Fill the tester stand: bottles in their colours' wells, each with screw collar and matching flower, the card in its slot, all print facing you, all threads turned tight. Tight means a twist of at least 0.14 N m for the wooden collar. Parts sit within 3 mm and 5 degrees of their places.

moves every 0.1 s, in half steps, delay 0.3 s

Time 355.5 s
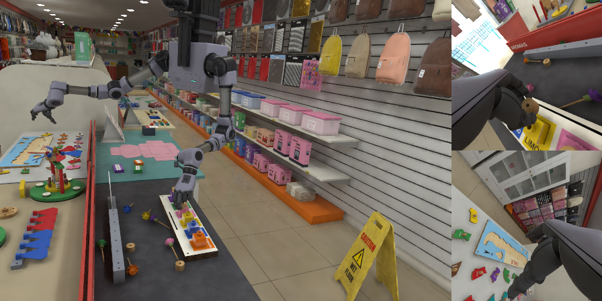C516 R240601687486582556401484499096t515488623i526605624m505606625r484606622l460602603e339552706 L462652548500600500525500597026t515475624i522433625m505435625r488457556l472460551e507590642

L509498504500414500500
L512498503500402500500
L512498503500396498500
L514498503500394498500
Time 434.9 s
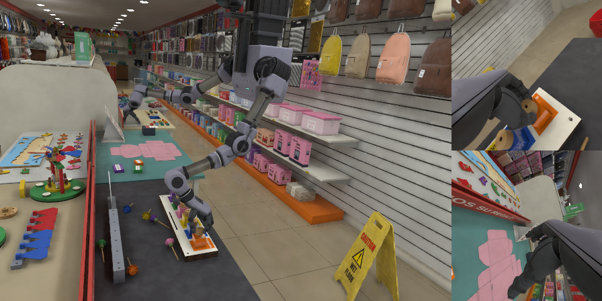C516 R352601745516582555414484548096t515488623i526605624m505606625r484606622l460602603e448552712 L486658511499600499400499495026t515474624i522434625m505433625r488457556l472460551e519581558

L497504503500616502500t500484495i500507498m500510496
L499504504498616501500t500483495i500508498m500511496
L499504504498616501500t501482495
L501504504500616502500t502480494i499509498m500512496
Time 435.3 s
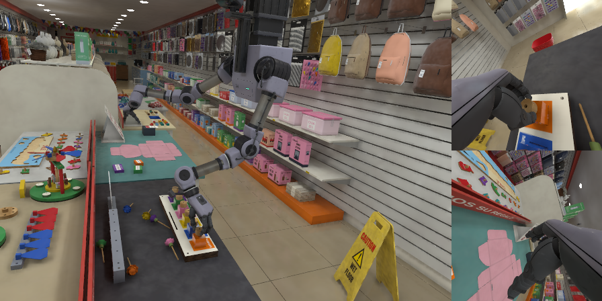C516 R352601745516582555414484548096t515488623i526605624m505606625r484606622l460602603e447552712 L486659511500600501425500566025t515474624i522434625m505433625r488457556l472460551e532587570

L501504504500616502500
L501504504500616502500
L503502503500608502500i500508498
L504502501500602502500t501481495i500507498m500511496
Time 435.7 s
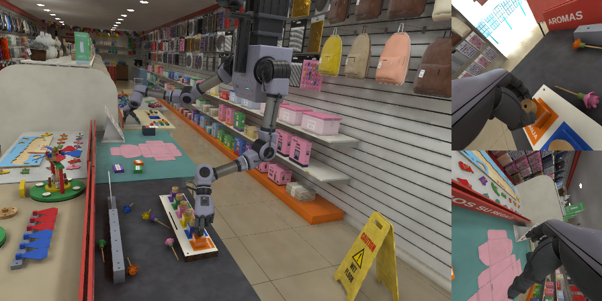C516 R352601746516582555414484548096t515488623i526605624m505606625r484606622l460602603e447552712 L485659512501600501500499600025t515474624i522435625m505433625r488457556l472460551e554590577

L504504501501600502500
L504502501501602502500t501482495m500510496
L504504501502600500500i500506498
L502504499502604500500t501483496m500509497
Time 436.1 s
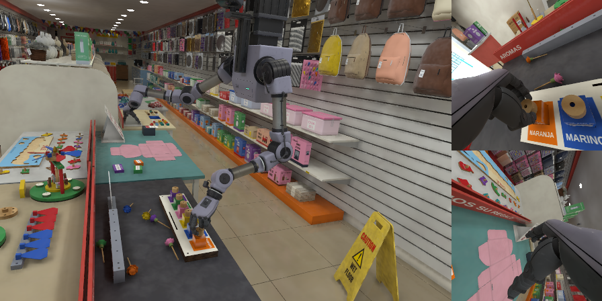C516 R352601746516582555414484548096t515488623i526605624m505606625r484606622l460602603e447552712 L486659513501600499572500569025t515474624i522435625m505433625r488457556l472460551e570589571

L502504499502608500500t500482495
L504504499502610500500t500481494i500507498
L503502497502606500500t500479494m500510496
L500502498502578500500i500508498
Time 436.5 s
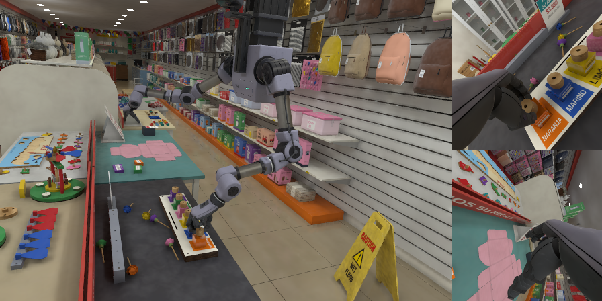C516 R352601745516582555414484548096t515488623i526605624m505606625r484606622l460602603e447552712 L486659513501600499600499501025t516474624i522435625m505434625r488457556l472460551e574584553

L500502498502552500500t500479494m500511496
L500502498502540500500i499509498
L500502498502538499500
L500502498500538498500
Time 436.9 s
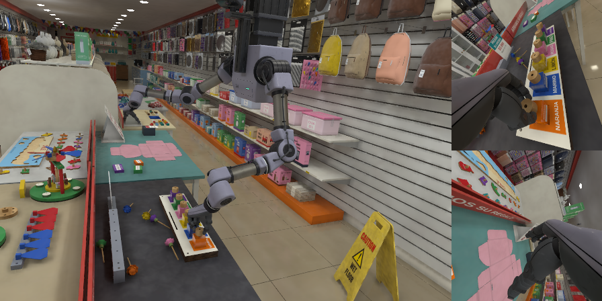C516 R352601745516582555414484548096t515488623i526605624m505606625r484606622l460602603e448552712 L487659513500600499576499435025t516474624i522435625m505433625r488457556l472460551e563581540

L500502498500548500500
L500504498500576498500t499481494
L499504496500600498500
L497504495500614498500
